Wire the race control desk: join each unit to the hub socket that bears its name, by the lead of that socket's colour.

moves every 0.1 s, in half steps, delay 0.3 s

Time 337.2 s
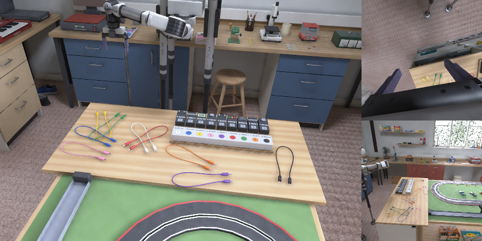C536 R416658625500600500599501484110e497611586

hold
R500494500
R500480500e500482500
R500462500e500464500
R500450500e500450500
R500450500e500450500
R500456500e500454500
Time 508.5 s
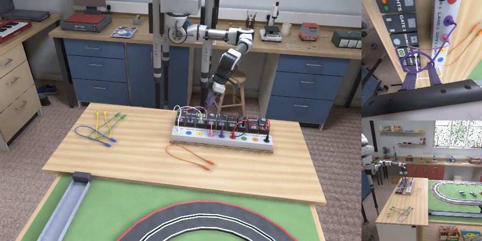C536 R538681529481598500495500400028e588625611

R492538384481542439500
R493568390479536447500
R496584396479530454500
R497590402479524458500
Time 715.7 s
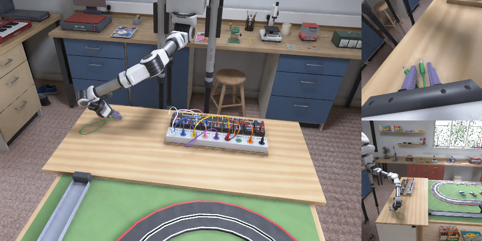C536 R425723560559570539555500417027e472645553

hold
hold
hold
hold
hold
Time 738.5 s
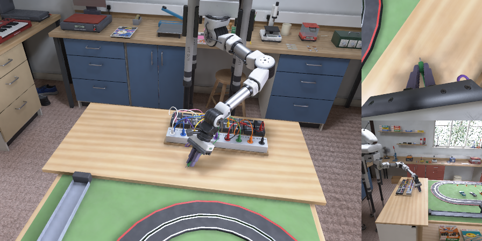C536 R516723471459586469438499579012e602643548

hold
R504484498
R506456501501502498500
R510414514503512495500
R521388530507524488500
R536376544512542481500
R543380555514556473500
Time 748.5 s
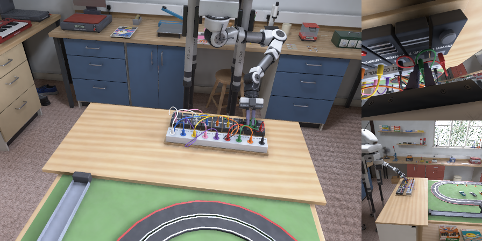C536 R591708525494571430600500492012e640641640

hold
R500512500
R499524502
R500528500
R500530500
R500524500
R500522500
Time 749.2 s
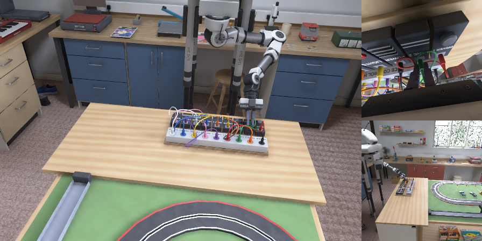C536 R591710525494570429600500492012e640644641

R500512500e501500491
R500502500e503492492
R500500500
R499498502
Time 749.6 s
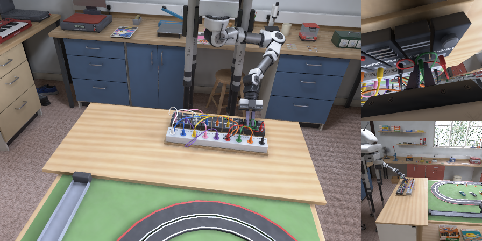C536 R591710525494570428600500492012e640645641

hold
hold
R501498503502500501510
R501498503502500501509
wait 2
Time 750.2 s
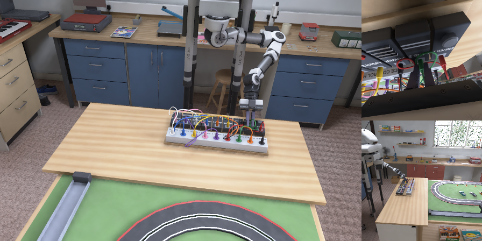C536 R591710525494571430600500492012e640644640

hold
R500500500
R499494509501500498500
R502482527504500498500
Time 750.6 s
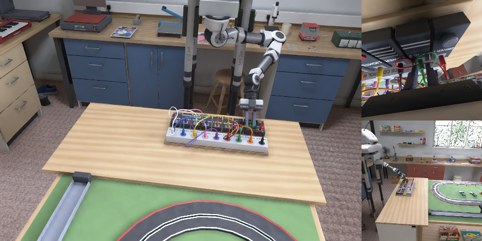C536 R591709525494571430600501492021e640643641

R504458535515500498507
R505428529534500498500
R503410514549498497500e494296411
R498406496556494497500e480332396
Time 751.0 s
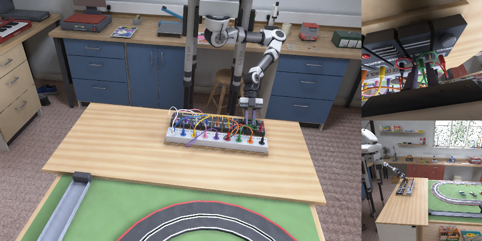C536 R592707528495573432600500492021e640636642

R490408482558488498500e482410392
R475412461554468503500e488468372
R462420443548446506500e484496351
R451438434532424506500e476494358
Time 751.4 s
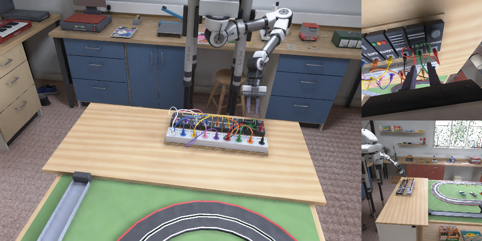C536 R592690530498591459600500495027e638604624

R449458438512410503500e472502382
R450476448499400497500e465496398
R452486456495398497500e467510409
R453490459496400495500e461504412
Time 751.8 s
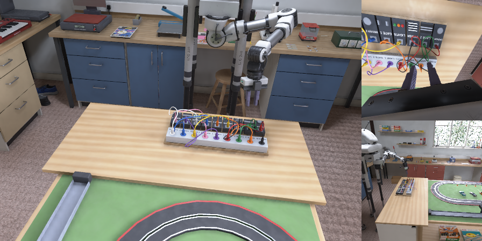C536 R584676520505599487594500535027e634603597

R454494460496400495500e452496414
R454494460497400493500
R454496457496400491500
R452500452499400490500
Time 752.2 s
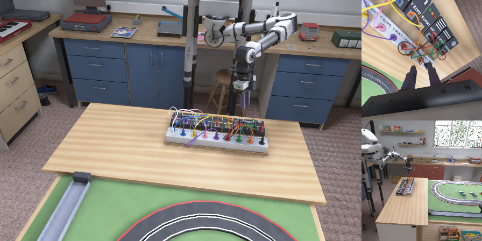C536 R574672511515599492550499587027e626603579

R452506444500400488500
R453510440502400485500
R451514439506402483500
R450520443513404482500e394528417
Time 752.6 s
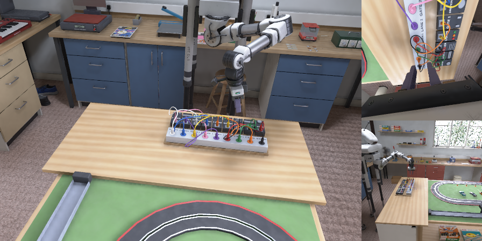C536 R565672502522597505482499598027e612601562

R455526448518404483500
R466532464522404483500
R476540482528406485500
R486560508537412490500
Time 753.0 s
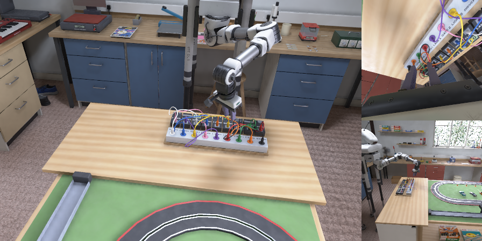C536 R555675490523593528424499565027e591607545

R493578526544418494500
R496590540537438497500
R496584545526462500500
R494564541512482503500
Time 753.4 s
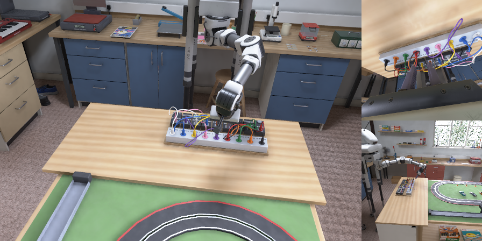C536 R550685488503582558400499507027e580624537

R496542528
R496520514502498501500
hold
hold
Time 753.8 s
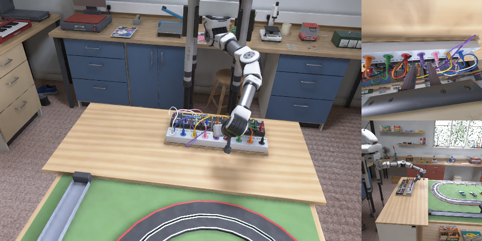C536 R549700496487571569402500481027e585634538

R500500500
hold
hold
R499508509500500500494
R498518515
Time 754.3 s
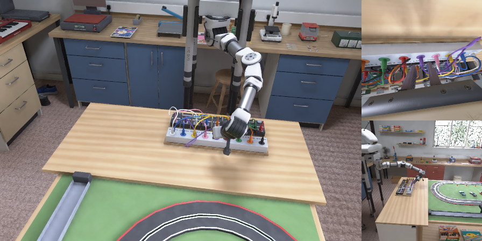C536 R549702497487570570402500481027e585634538

R497524520
R497524520498500499500
R497524520
R497522517
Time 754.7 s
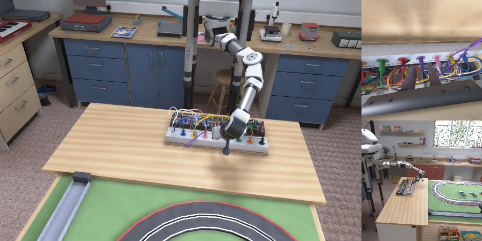C536 R548705500487570570402500481021e587635539

R498514511
R500506504
hold
R500500500500502500478
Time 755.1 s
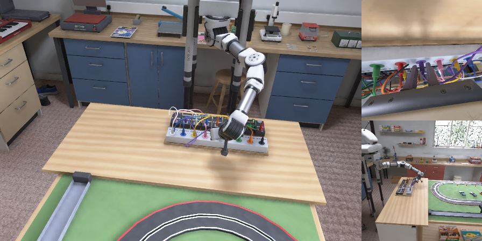C536 R548709503487571569402500481021e590636541

hold
hold
hold
hold
hold
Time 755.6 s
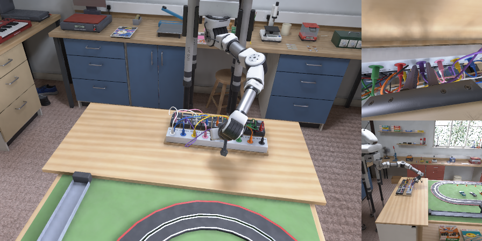C536 R548709503488571569402500482019e590636540

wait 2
R500504500
R500510500
R500518500
R500524500
hold
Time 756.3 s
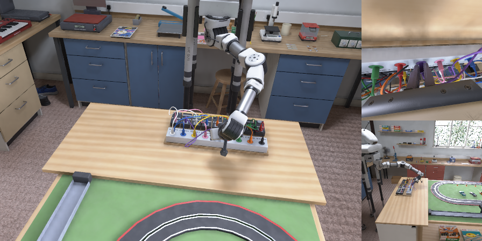C536 R548709503487571570402500482012e589636540

hold
R500510500
R500500500
R500496500
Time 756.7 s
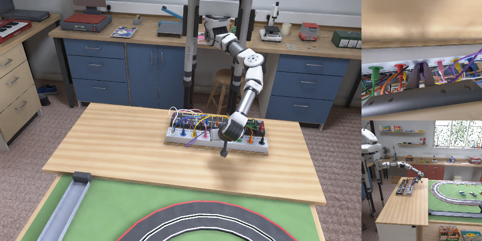C536 R548709503487570570402500482012e588638540

R500494500
hold
hold
hold
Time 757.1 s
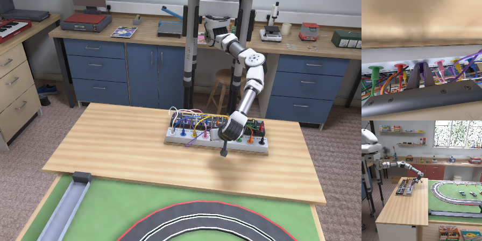C536 R548709503488571569402500482012e590636541

R500494500500500500516
hold
hold
hold
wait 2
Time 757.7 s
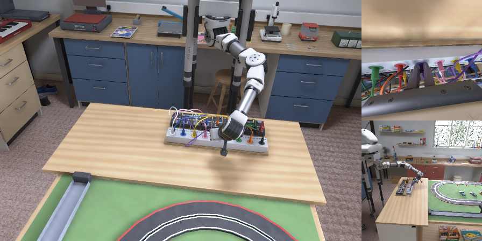C536 R548709503487571569402500482018e590636541

R501502498
R502490489
R504478479
R506468468
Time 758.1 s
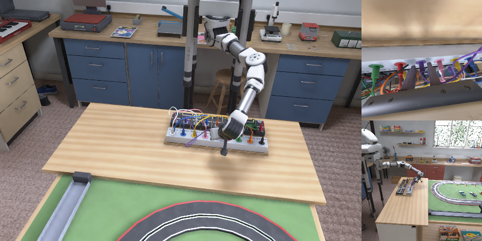C536 R548708503487571569402500482028e590636541

R508460465
R506452468
R505442477496502500500
R502428497478514498500
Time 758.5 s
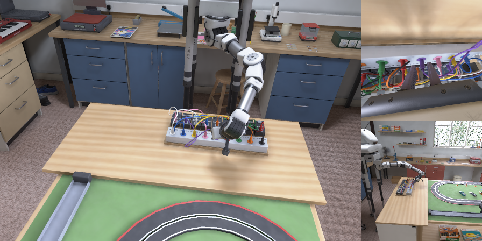C536 R549703498487571569402500482028e586635539

R503416514463532496500
R502424527461560499500e546388536
R498444529470582503540
R498460529480594506540
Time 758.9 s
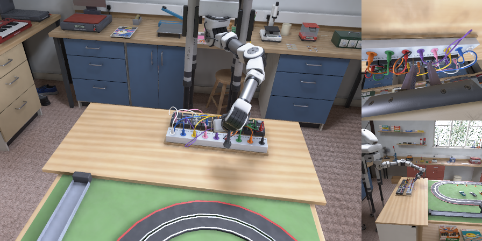C536 R550689496495580560400500492028e590622541

R498460529484596507540
R500458531485594509540
R497458531487594513540
R496460533492596514540
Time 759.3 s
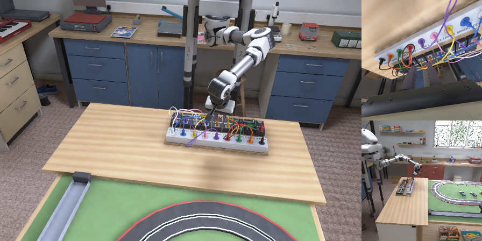C536 R550679502523589538414500551028e594607547

R496458533493596515540
R497458536495596516540e555488548
R498458537499596516540e568518547
R500458538502596515540e566526548
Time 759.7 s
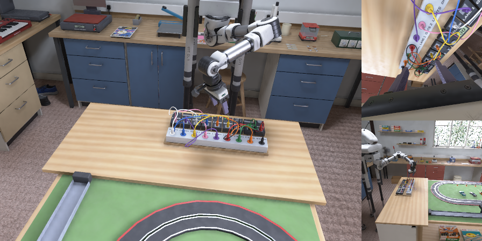C536 R549671509531594512464500593068e602598555

R501458536505596515529
R500456538508596514500
R499456539510596514500
R502456539511596512500e543516545
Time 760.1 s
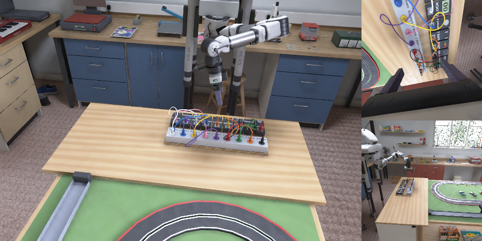C536 R549662516522597493530501595108e615601565

R502456539513596510500e535516538
R503452537514596508500
R503454537516596505500
R503458533515590502500e507502511
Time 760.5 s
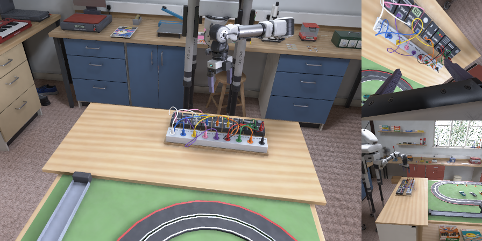C536 R549653524507599489583500556110e624604574

R502462527513580501500e501474517
R501468522510556499500e498466515
R500478514507534500500e497482505
R500488507
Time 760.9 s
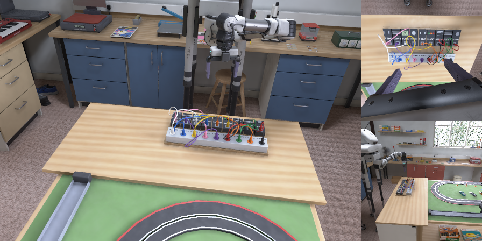C536 R550644531500600497600500497110e626605578

R501496503502506501500
hold
hold
hold
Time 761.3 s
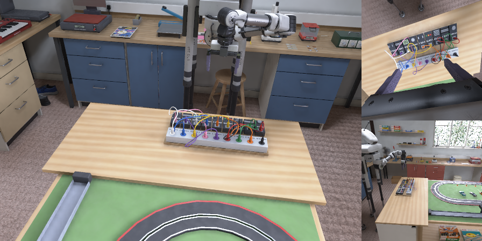C536 R550641533500600500598500482110e626603579

hold
hold
hold
hold
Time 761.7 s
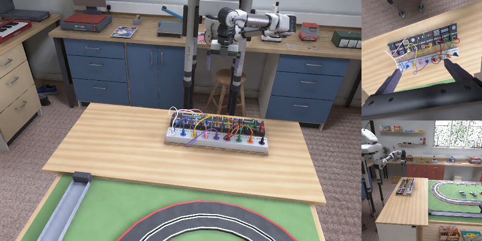C536 R550641533500600500598500481110e626603579

hold
hold
hold
hold
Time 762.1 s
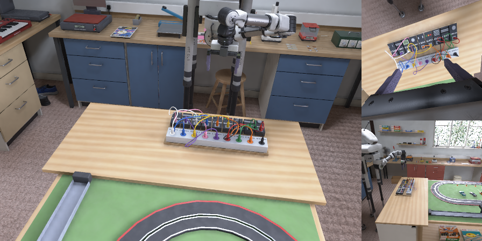C536 R550641533500600500598500481110e626603579

done
